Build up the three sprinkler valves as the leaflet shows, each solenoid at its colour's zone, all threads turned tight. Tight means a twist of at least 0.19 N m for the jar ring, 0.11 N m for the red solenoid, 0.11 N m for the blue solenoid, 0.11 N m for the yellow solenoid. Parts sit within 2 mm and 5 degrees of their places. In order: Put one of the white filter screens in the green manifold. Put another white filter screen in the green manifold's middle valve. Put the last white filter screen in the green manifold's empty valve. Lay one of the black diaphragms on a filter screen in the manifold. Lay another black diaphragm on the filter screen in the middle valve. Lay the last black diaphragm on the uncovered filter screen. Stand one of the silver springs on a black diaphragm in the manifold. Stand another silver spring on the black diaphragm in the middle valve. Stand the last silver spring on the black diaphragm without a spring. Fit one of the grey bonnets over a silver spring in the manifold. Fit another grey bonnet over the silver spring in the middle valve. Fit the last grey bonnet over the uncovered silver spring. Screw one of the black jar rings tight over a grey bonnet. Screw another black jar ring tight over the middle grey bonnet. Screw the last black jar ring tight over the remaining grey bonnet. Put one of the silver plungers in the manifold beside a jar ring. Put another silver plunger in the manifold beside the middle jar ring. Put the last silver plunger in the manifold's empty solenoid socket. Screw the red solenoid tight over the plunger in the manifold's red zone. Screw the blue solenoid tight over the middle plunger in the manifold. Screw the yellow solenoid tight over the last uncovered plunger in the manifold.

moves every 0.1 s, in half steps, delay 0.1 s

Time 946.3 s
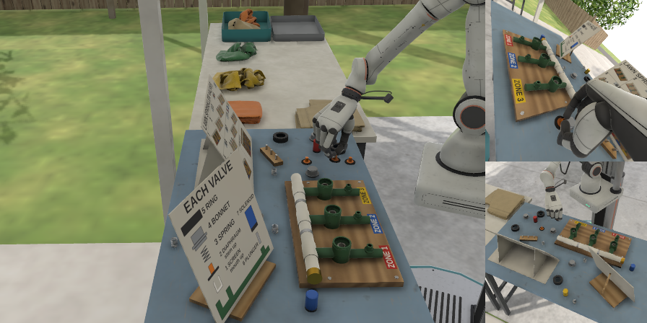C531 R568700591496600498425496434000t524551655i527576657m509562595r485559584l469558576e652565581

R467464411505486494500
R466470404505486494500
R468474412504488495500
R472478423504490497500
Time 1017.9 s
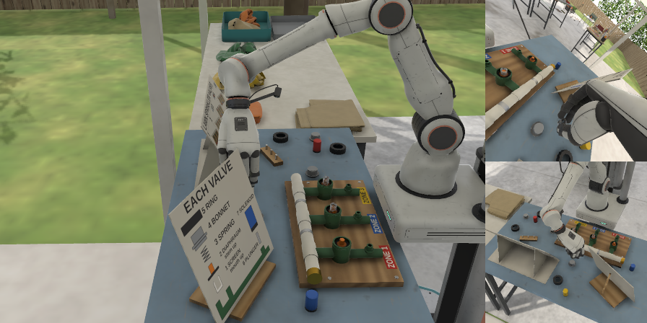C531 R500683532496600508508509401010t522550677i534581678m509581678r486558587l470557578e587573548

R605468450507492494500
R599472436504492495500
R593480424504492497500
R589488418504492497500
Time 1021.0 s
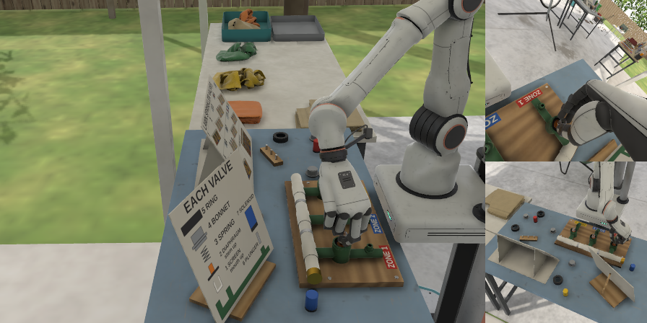C531 R556695486494599515532516407010t522549677i534581678m509581678r486558586l469557578e619564540

hold
hold
R500502504493500497500
R498504508483500494500
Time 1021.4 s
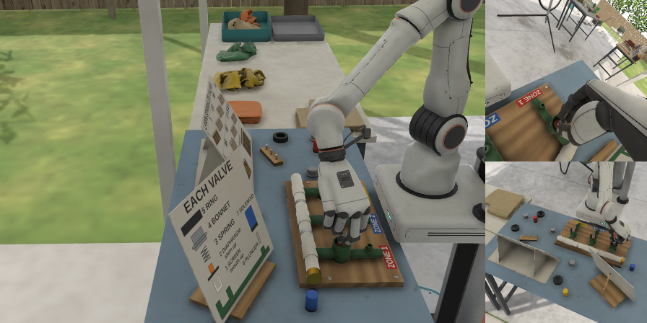C531 R556695486495599513532514406010t522549677i534581678m509581678r486558586l469557578e619564540

R498508510481500493500
R498510508485500495500
R500512504
R501510503
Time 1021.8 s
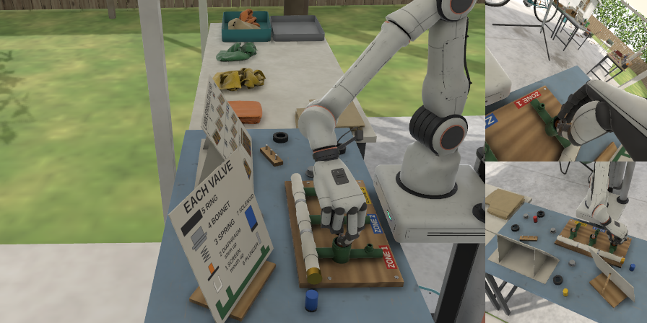C531 R556697487499600500533501405010t522549677i534581678m509581678r486558586l469557578e615564539

R502506501
hold
hold
hold
Rt500502500i500499500m500499500
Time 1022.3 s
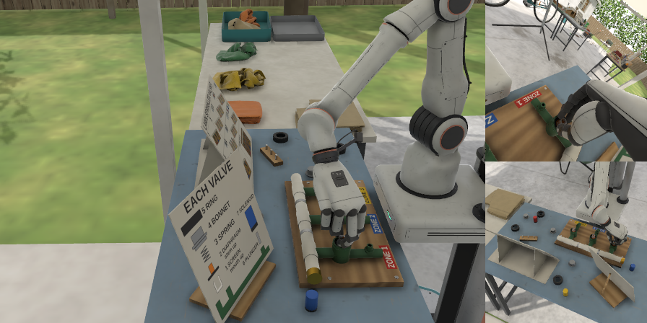C531 R556698487499600501533501406010t522549677i534581678m509581678r486558586l469557578e613565539

Rt500501500i500499500m500499500
Rt500499500i500501500m500501500
Rt500498500i500502500m500502500
Rt500498500i500503500m500503500
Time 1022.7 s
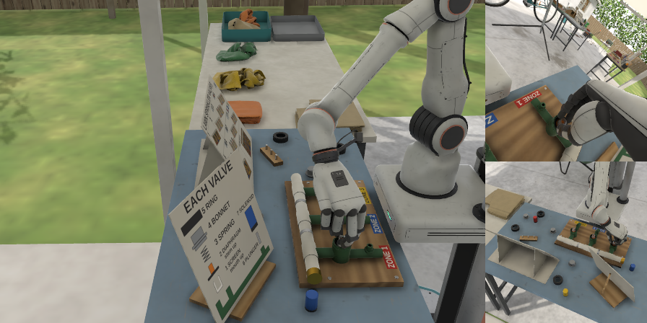C531 R556698487499600501533501406013t522548677i534581679m509582679r486558586l469557578e613565539

Rt500497500i500503500m500503500
Rt500495500i500507500m500507500r500500503l500499502
Rt500497499m500506499r500498504
Rr500498504l500500502
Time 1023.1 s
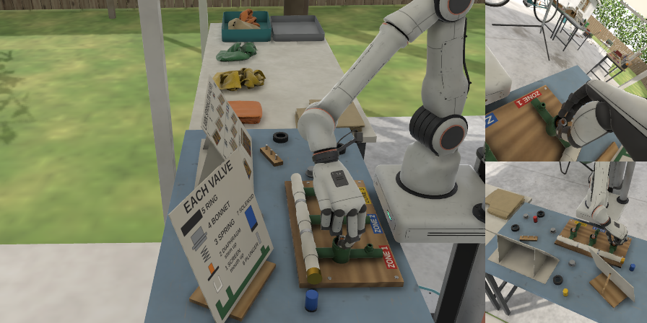C531 R556698487499600501533501406022t522544677i534587679m509588679r486558588l469556579e614565539

Rr500500503l501500502
Rm499500500r500500503l501500502
Rr500500503l501500502
Rr500500502l500500502
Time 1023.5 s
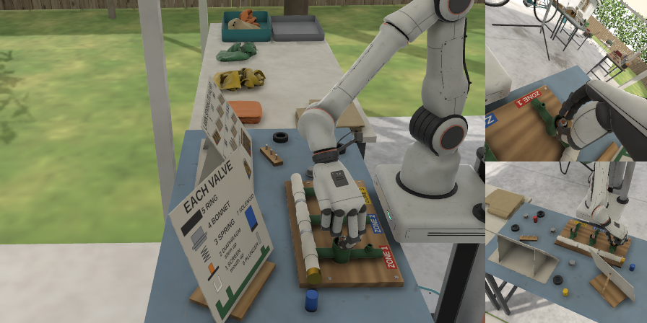C531 R556698487499600501533501406025t522544676i534590679m509590678r486557592l470556582e613565539

hold
Rl500499502
R501490503t499494500i500506499m500506500l501499501
R501476503t499490500i500509499m500509500
R500466509498502499500
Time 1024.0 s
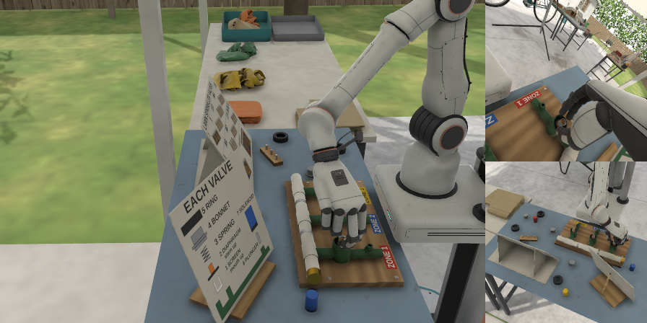C531 R556697487499600501533501405031t521541676i534592678m509593678r486557593l470555584e614565539

R500464518498504499500
R501468540500508500500
R502472567503514499500
R502476589501520498500
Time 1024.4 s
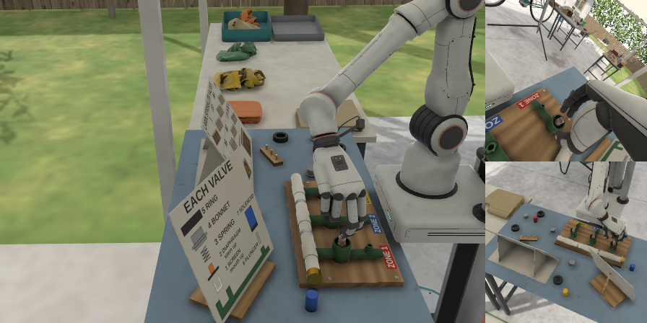C531 R556690493499600500528500404044t521534676i534599678m509599678r486557593l470555584e621564542

R499482606501524498500
R497488614503526499500
R495494615503526499500
R492500616505526498500
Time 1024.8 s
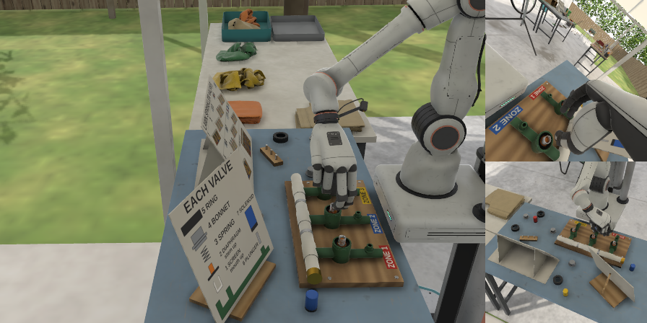C531 R556686516498600498510499401044t521534676i534599678m509599678r486557593l470555584e632564543

R489504617505528498500
R487510613505528498500
R483514611505526498500
R486510615505526498500
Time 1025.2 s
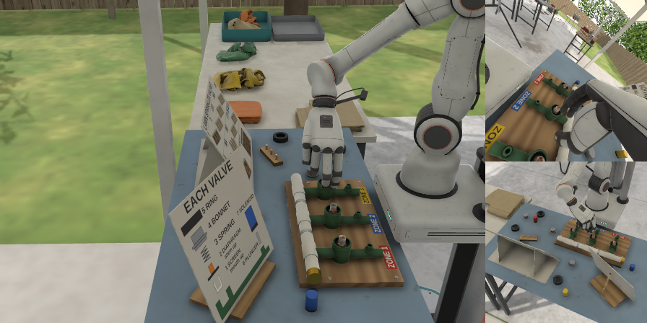C531 R554687540499600499489498401044t521534676i534599678m509599678r486557593l470555584e631563542

R495502615505528498500
R502502614505528498500
R505506611505528498500
R505518611505530498500
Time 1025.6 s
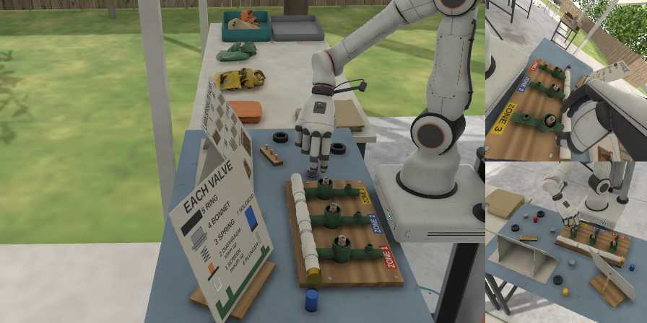C531 R553688565499600499469499405044t521534676i534599678m509599678r486557593l470555584e624564546

R502530605505532498500
R498542594503532499500
R497548582504528500500
R498550565504522500500
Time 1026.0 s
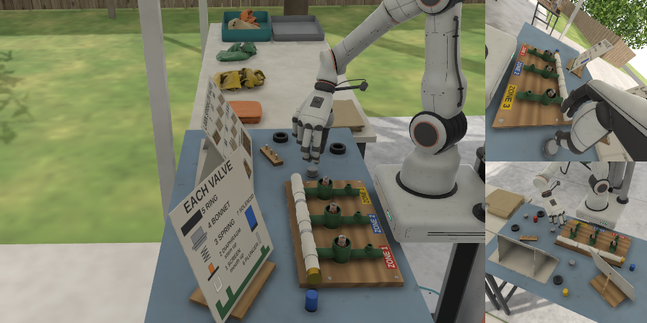C531 R553695586500600498447499415044t521534676i534599678m509599678r486557593l470555584e617565555

R497548545504516500500
R497542525504510500500
R499532511
R501520503
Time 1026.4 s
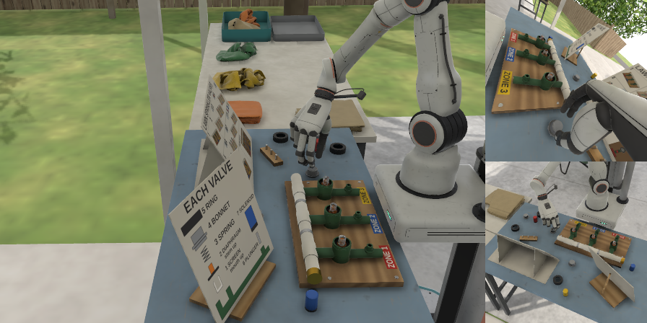C531 R553705595501600499438500421044t521534676i534599678m509599678r486557593l470555584e612568565

R500508500
hold
hold
hold
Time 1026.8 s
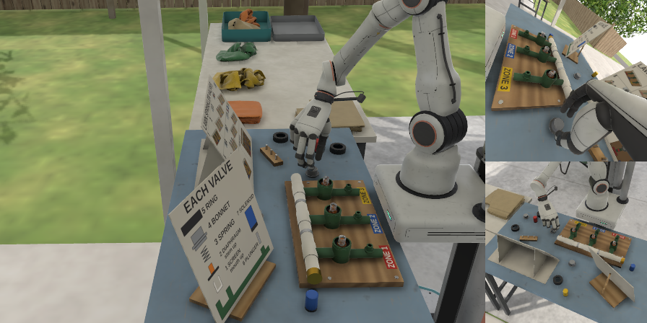C531 R553706595500600500439500421044t521534676i534599678m509599678r486557593l470555584e611568566

hold
hold
R501500498
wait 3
R501510498500502500500
R501522498
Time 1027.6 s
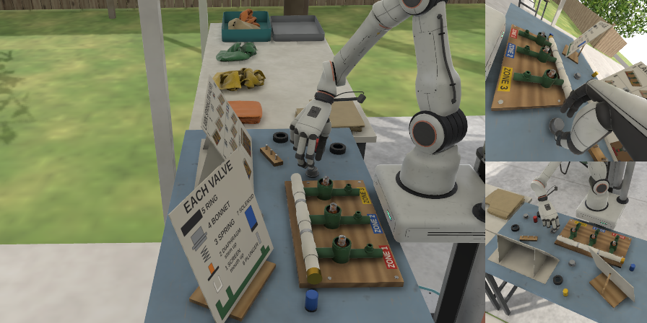C531 R552707595500600501438501421044t521534676i534599678m509599678r486557593l470555584e611568566

R501526498
R500524500
R501518498
R501512498
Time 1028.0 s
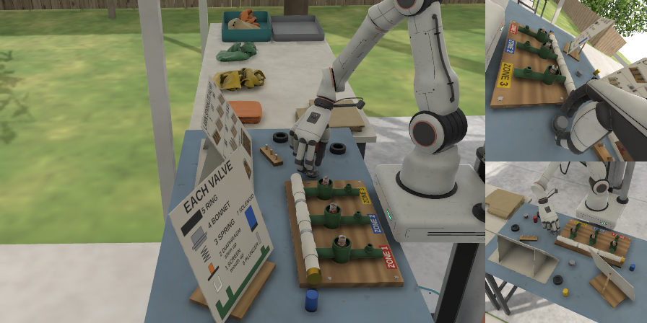C531 R552712595500600500438501422044t521534676i534599678m509599678r486557593l470555584e608570570

R500506500
hold
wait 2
Rt501504500i500496500m500495500
hold
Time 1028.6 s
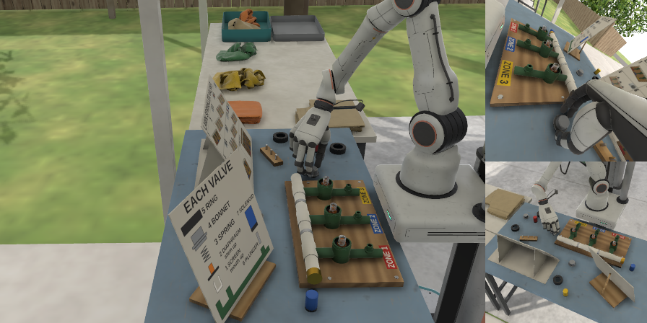C531 R552714595500600501438501422044t521534676i534599678m509599678r486557593l470555584e608570571

Rm500495500
Rt500503501i500496501m500495500
Rm500495500
Rt500503500i500495500m500495500
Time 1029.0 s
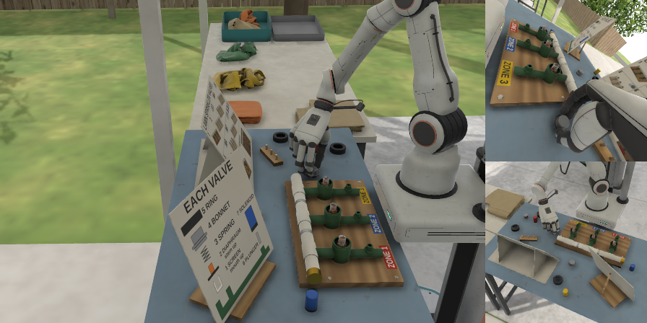C531 R552714595500600501438501422035t521538676i534594678m509593678r486557593l470555584e608570571

Rt500505500i500493500m500495500
Rt500506500i500493500m500499500
Rt500501500i500499500m500499500
Rt500506498i499498498m500497498r500500499l500500499
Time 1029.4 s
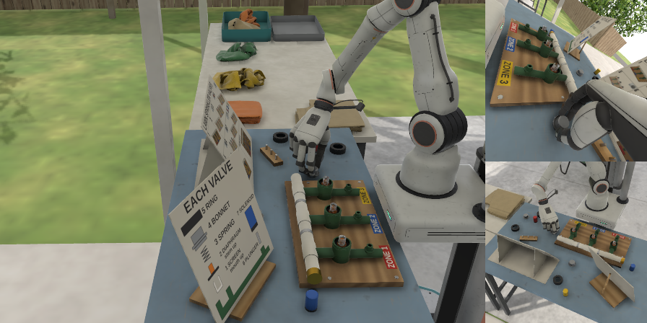C531 R552714595500600501438500422027t522540677i534588679m509588678r486557593l470555584e608570571

Rt501510497i499496498m500494498r500500496l501501497
Rt501514496i499494498m500493497l501501496
Rr500500496l501501496
Ri499493498r500500496l501501496
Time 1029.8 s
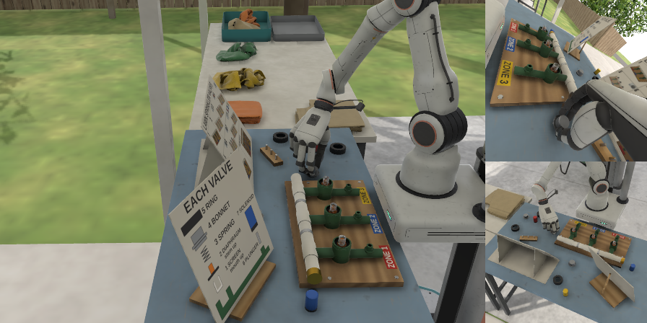C531 R552714595500600501438501422026t522541676i534588678m509588678r486557590l470556582e608570571

Rm500493498r500501496
Rr500501496l500501497
Rr500501496l500501497
R501490498
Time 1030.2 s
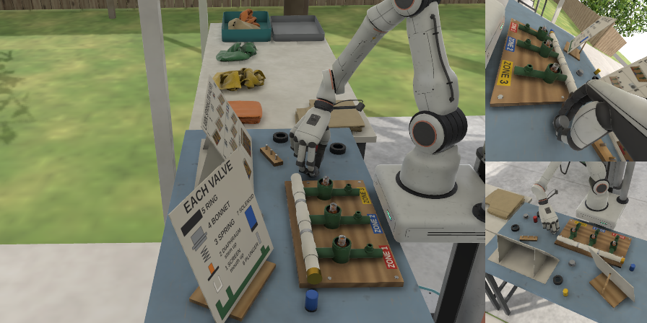C531 R552714595500600501438501422025t522542676i534588678m509588678r486557586l470557577e608570571

R501474498r500501496l500501497
R502454496500498500500
R502432492501496498500
R502424481503492499500r499502498l500501498
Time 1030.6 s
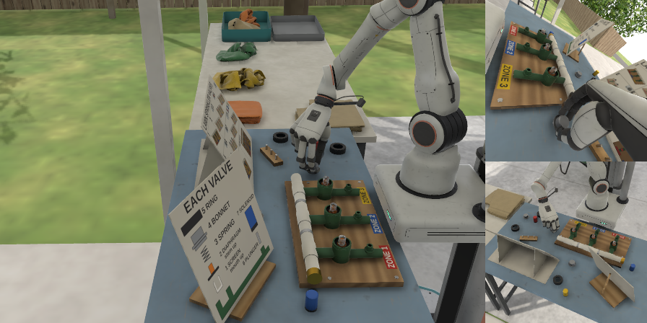C531 R552708595500600501438500421025t522542676i534588678m509588678r486558581l469559574e610568567

R503428466504486497500
R505442447505478494500
R506450426508468493500
R509460411510462494500
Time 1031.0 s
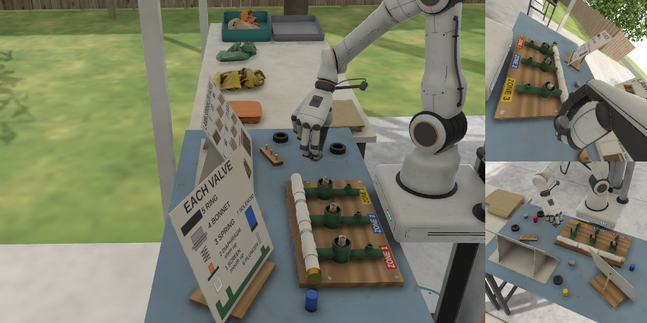C531 R553693588501600505447504416025t522542676i534588678m509588678r486560579l469560572e618565554

R509468405510460494500
R509474409510462494500
R510476418509466495500
R508482435505472498500
